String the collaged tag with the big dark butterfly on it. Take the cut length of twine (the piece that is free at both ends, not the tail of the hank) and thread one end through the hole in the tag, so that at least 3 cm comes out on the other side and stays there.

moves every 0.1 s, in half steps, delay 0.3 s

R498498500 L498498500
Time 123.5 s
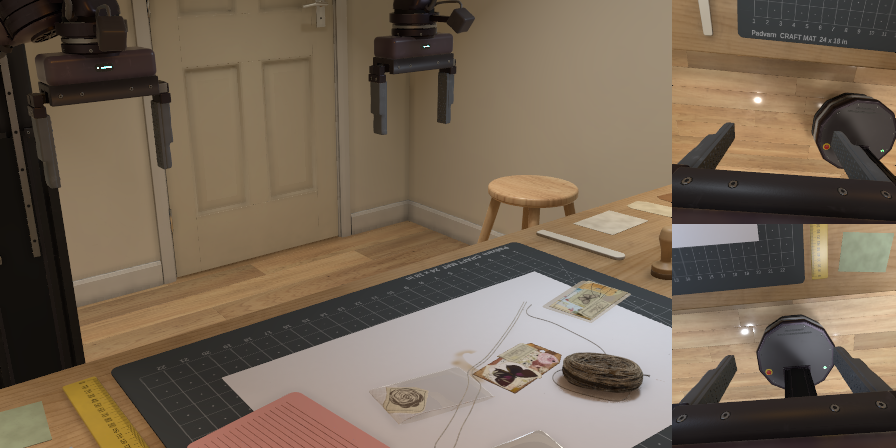C519 R437551438500600500418500443110e355530457 L526555510500600500418500443110e491464570

hold
L496498501
R496500501 L496500501498502500500
L496500501496504503500
L494502499495506505500
L493502497495506505500e498508500
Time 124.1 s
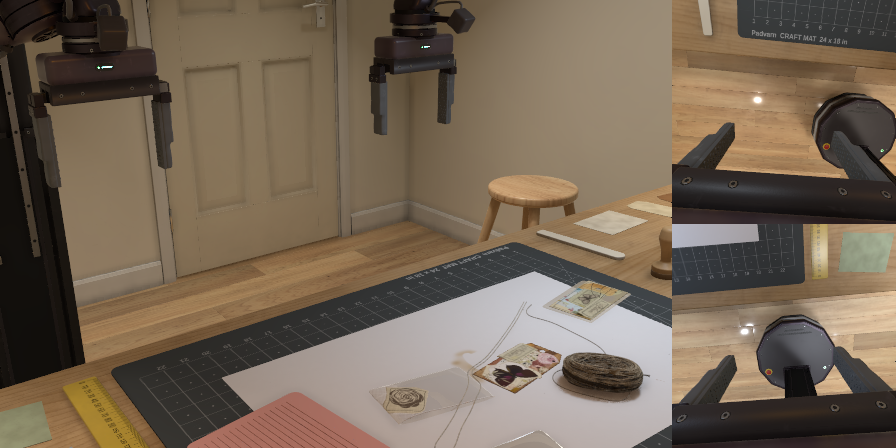C519 R437551438500600500418500443110e355530457 L526555510500600499417499444110e491464570

L493504497493508505500
L493506495491510505500
L491508493489512508500e496512503
L490508489485514508500e496520501
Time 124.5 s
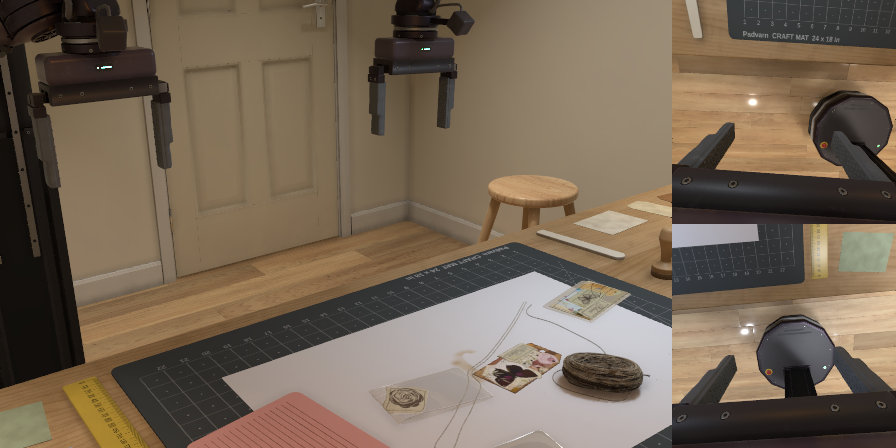C519 R437551438500600500418500443110e355530457 L526556509496600496415495447110e490465571

L490510485483516509500e494524501
L487512480481518509500e496520499
L484512476481518509500e497522496
L483510470477520508500e499522494
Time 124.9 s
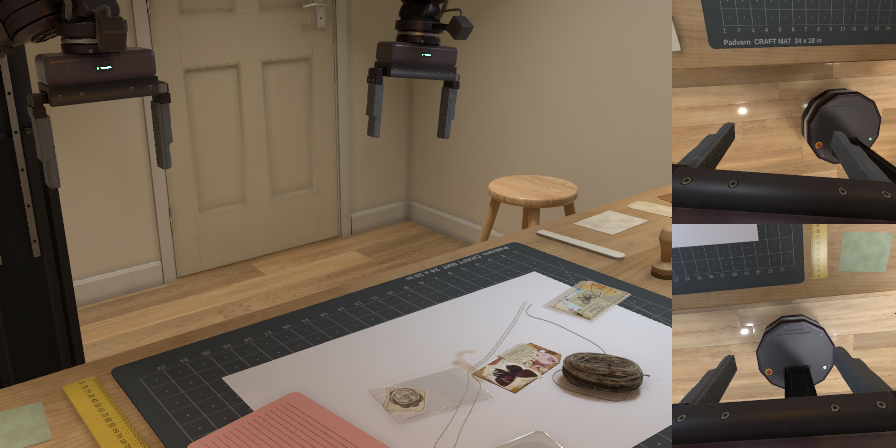C519 R437551438500600500418500443110e355530457 L524558507489599487411485457110e489468572

L480510465475524506500e497530492
L479510459471526507500e495534491
L476510449468526505500e500538484
L475508443466528503500e499536482
